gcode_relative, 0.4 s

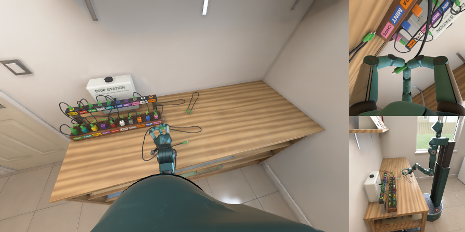R 507 -23 136, 99 8 -14, 12 19 97, 8, tips 0 -14 136, 8 5 132, -12 7 137. Base. Camera 104 -19 709, 62 -15 -77, -24 -97 0

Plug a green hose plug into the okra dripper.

G91 G1 X44.9 Y62.8 Z19.9 A28.6 B-2.1 C-3.7 S0.0
